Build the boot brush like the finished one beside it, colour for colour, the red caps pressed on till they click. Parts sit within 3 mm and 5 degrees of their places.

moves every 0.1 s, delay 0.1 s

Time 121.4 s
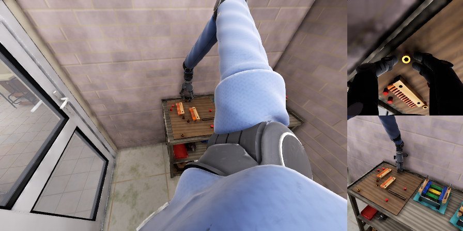C545 R528674482500600500584500446038t500469677i515529678m485530678e554506403 E454544

Rm500495500
Rt500504500i500495500m500496500
R500498498t500501500i500499500m500499500
Rt500506498i500496499m500496499
Rt500505500i500495500m500495500
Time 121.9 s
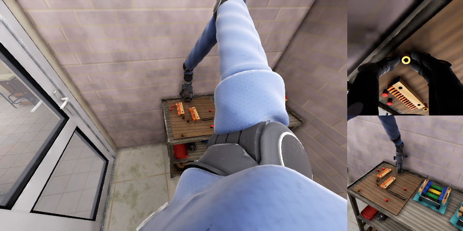C545 R528675482500600500584500446028t500475677i515525678m485526678e554507403 E454544

hold
Rt500503501i500496500m500496500
Rt500504500i500495500m500496500
Rt500505500i500495500m500496500
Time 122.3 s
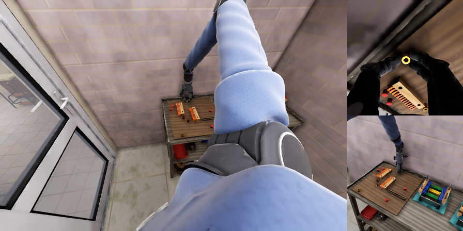C545 R528675482500600500584500446018t500480677i515519678m485521678e554507403 E454544

Rt500505500i500495500m500496500
Rt500499500i500501500m500496500
Ri500501500m500496500
Rt500503499i500497499m500499500
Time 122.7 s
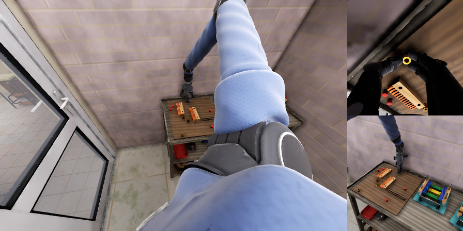C545 R528675482500600500584500446011t500483677i515517678m485517678e554507403 E454544

Rt500508498i500494499m500498499
R500498499m500498499
Rt500505498
Rt500505498i500494498m500496498
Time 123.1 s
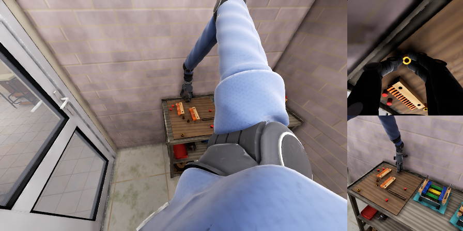C545 R528675482500600500584500446009t500484676i515516679m485516678e554507403 E454544

R500497499t500506498m500495498
R500490499
R503482498i500494497
R516476498500498500500
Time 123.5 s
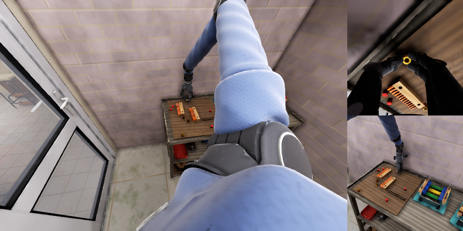C545 R528673482500600500584501446009t500484676i515516679m485516677e555505402 E454544

R531474498500495500500
R545474499500492500500
R553475499500490500500
R557475499500487500500t500507497i500494498
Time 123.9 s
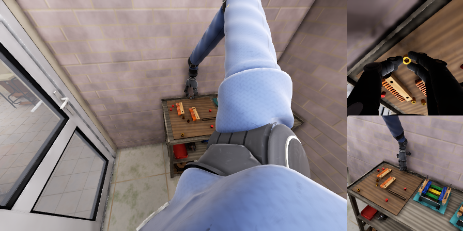C545 R543662482499600501588501453009t500484677i515516678m485516677e564497397 E454544

R556476498500486500500i500493498
R557475498500485500500t500508497m500494498
R556476498500485500500t500509497i500492497
R556476499500486499500
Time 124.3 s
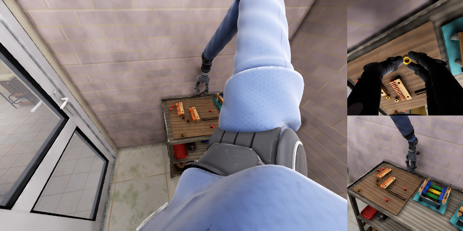C545 R567653482498600501596502473008t500485676i515516678m485516677e573490391 E454544

R556476499500486499500
R555475499500487499500
R552477499500489499500
R544481499500491500500
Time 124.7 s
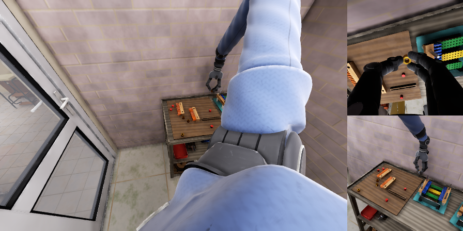C545 R591643482499600501600501493008t500485676i515516678m485516677e578485387 E454544

R535486499500494500500
R524491498500497499500
R515494499500498499500
R506497499
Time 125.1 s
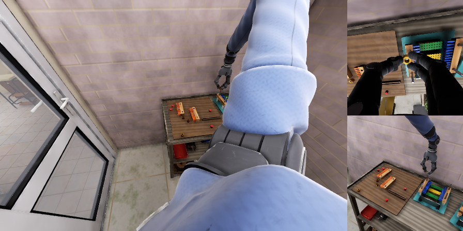C545 R604638483499600501600501501008t500485676i515516678m485516677e581485386 E454544

hold
R500498498
hold
hold
hold
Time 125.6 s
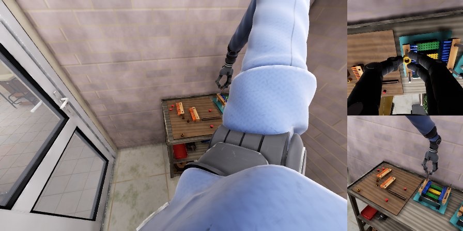C545 R606638483499600500600501501008t500485676i515516678m485516677e581485386 E454544

hold
hold
hold
R499498499
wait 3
R500503499501500500500
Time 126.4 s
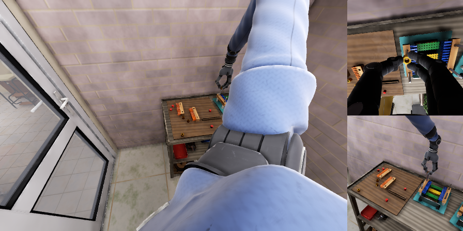C545 R605638483499600500600501501008t500485676i515516678m485516677e581485386 E454544

R500508499502500499500
R500510499
R500510499
R500516498
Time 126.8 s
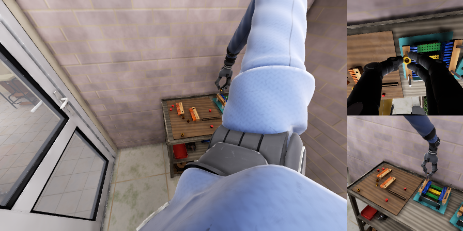C545 R605642483500600502600500501008t500485676i515516678m485516677e581487387 E454544

R500522498
R500525498
R500522499
R500515498
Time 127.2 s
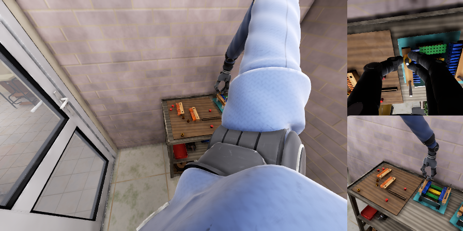C545 R605654483500600502600500501008t500485676i515516678m485516677e582495390 E454544

R500508498
R499502498
hold
hold
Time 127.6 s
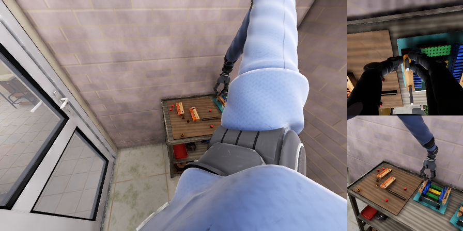C545 R605656483500600502600500501008t500485676i515516678m485516677e582497391 E454544

hold
Rt500507497i500493497m500496498
R500497499t500502499i500498499m500499499
Rt500499500i500501500m500501500
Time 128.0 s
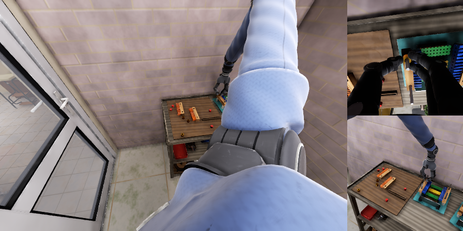C545 R605656483500600502600500501009t500485677i515516678m485516677e582496391 E454544

R500496498t500498500i500502500m500502500
R500489498t500497500i500503500m500503500
R500479498t500496500i500504500m500504500
R498463497t500492500i500506500m500507500
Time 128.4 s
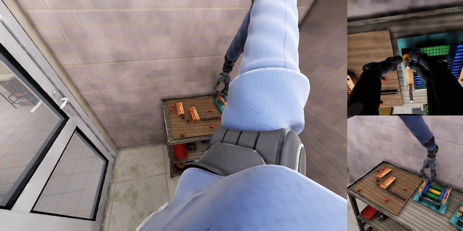C545 R605654483500600502600500501014t500482677i515518678m485518677e582495390 E454544

R494455492m500504501
R479468476t500496500i500503500
R464490459499499500500
R457505450
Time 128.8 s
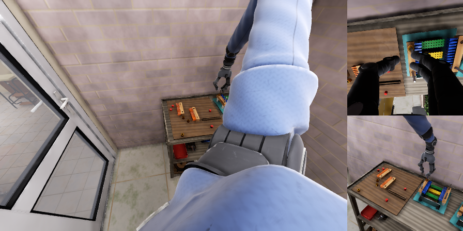C545 R599640477500600503600500501026t500475677i515524678m485523678e580483385 E454544

R455508449
R455509449
R457509450
R456509449499499501500
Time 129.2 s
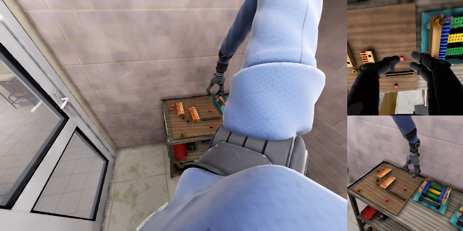C545 R581645456501600502600499502026t500475677i515524678m485523678e575472379 E454544

R455509449e510497494
R455509449e520502494
R456510449e524508496
R457509450499499501500
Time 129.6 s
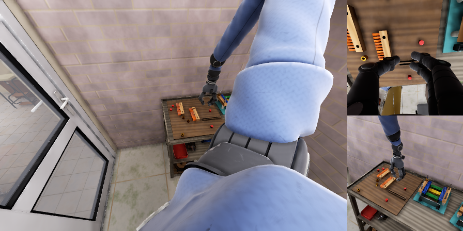C545 R562649434500600502600500503025t500475677i515524678m485523678e578468375 E454544

R455509449
R455509450e499508508
R456509450e511517510
R457509450e506519512
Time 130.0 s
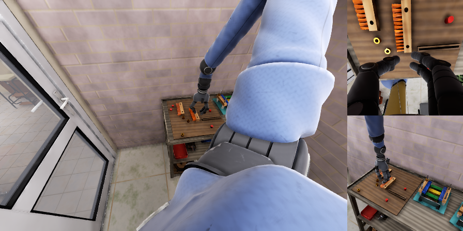C545 R541655411500600502600500503025t500475677i515524678m485523678e581470376 E454544

R457509449499499500500e492516516
R456509450e479514519
R457508453e475514519
R464507459500500501500e476513517
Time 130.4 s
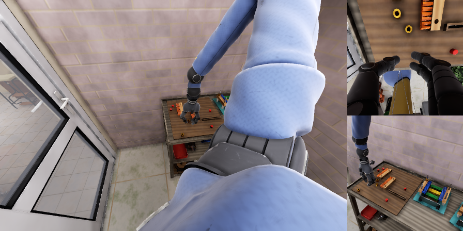C545 R523659390500600501600499504025t500475677i515524678m485523678e572475383 E454544

R472506466e490518516
R481504477e505520513
R489502485e511518508
Re509511504
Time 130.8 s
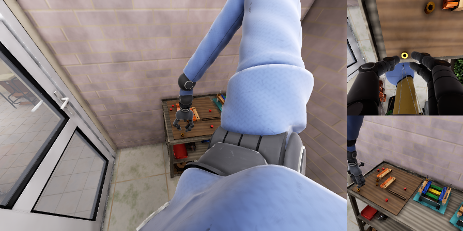C545 R515662380500600501600500504025t500475677i515524678m485523678e569480387 E454544

R498498497
hold
hold
R500499499
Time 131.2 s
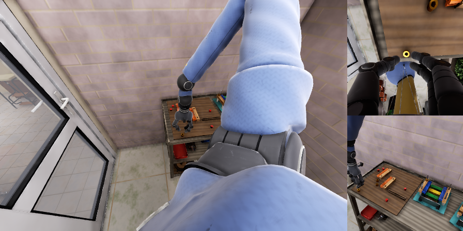C545 R513662379499600501600501504025t500475677i515524678m485523678e570482388 E454544

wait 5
R500499499
hold
hold
hold
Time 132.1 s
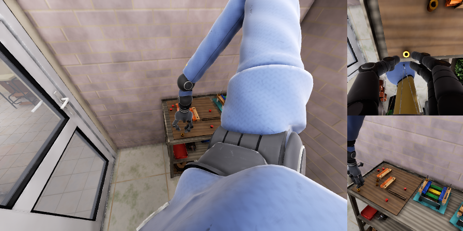C545 R514662379499600501600501504025t500475677i515524678m485523678e571482388 E454544

R501507498
R501517497
R501525497
R500526498500500500500
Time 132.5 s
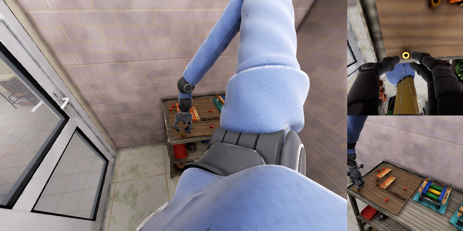C545 R514669378499600501600501504025t500475677i515524678m485523678e569489392 E454544

R500521498
R500513498
R500505498
R500501498
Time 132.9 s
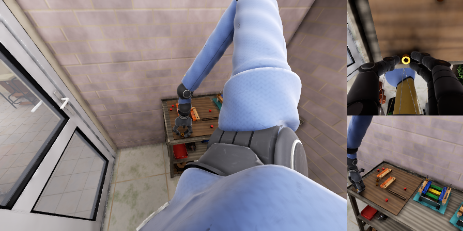C545 R514676378500600500600500504025t500475677i515524678m485523678e568495396 E454544

hold
hold
Rt500505500i500495500m500494500
hold
Rt500505500i500495500m500494500
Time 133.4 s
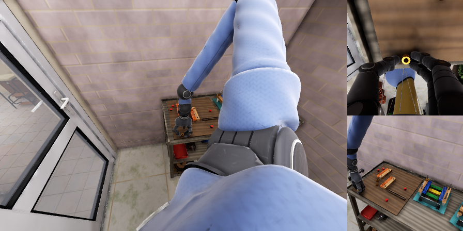C545 R514676378499600501600501504021t500477677i515522678m485521678e568496396 E454544

Rt500505500i500494500m500494500
Rt500505500i500495500m500494500
Rt500505500i500495500m500494500
Rt500501499i500499499m500498499
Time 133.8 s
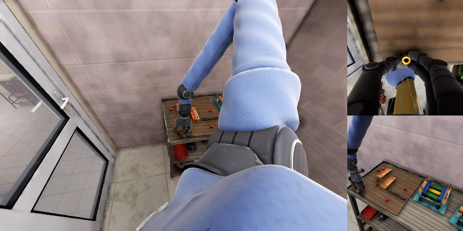C545 R514676378499600501600501504011t500482677i515516679m485515679e568496396 E454544

Rt500505498i500496498m500496498
R500499499t500508496i500494497m500494497
Rt500511496i500492498m500492497
Ri500493498
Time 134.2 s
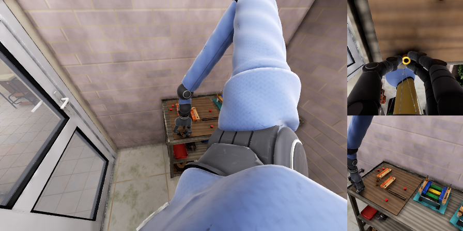C545 R514676378499600501600501504009t500483676i515515678m485514678e568496396 E454544

Rm500492497
R500494499i500492497e500496498
R500486499
R508480505
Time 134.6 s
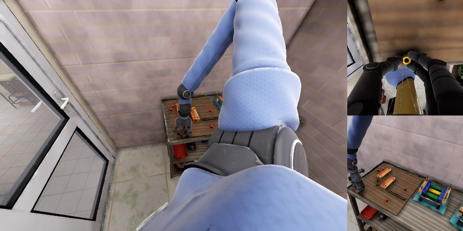C545 R514675378499600501600501504008t500484676i515515678m485514678e567495396 E454544

R521478515
R534480525e529476476
R543483532e525474475
R547483537500501499500e526478475
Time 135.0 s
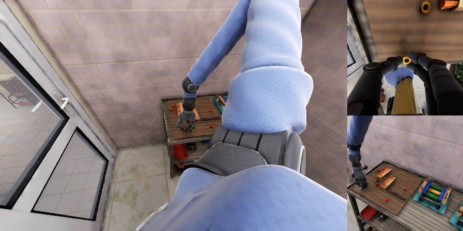C545 R524666387499600501600501504008t500484676i515515678m485514678e580482385 E454544

R548483538e527482476
R548484537e522485479
R548484536e517487482
R548483537e513489485
